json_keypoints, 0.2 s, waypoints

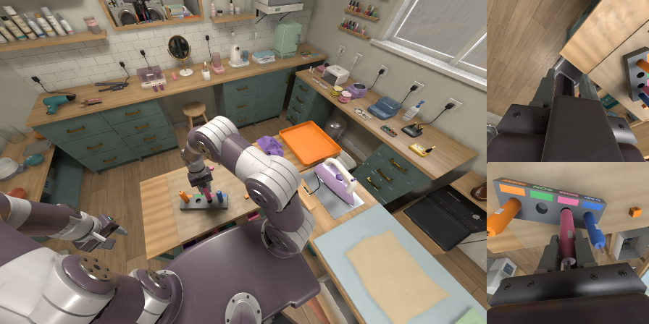R 396 -11 162, -21 1 -98, -3 -100 0, 27. L 305 333 238, 1 1 -100, 50 -87 0, 44. Base. Camera 9 -28 868, 53 -25 -81, -42 -91 0
{"right": {"points": [421.1, -11.6, 279.0, 396.9, 12.6, 161.6, 395.6, -34.5, 161.6]}, "left": {"points": [304.1, 332.0, 357.8, 320.8, 304.9, 237.8, 289.2, 360.4, 237.8]}, "base": [0.0, 0.0, 0.000]}

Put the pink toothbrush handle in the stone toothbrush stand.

{"right": {"points": [415.4, -9.2, 275.2, 390.2, 0.1, 157.8, 390.7, -20.0, 157.9]}, "left": {"points": [304.9, 332.1, 357.6, 321.5, 305.0, 237.6, 289.9, 360.4, 237.7]}, "base": [-0.2, 0.2, 0.000]}
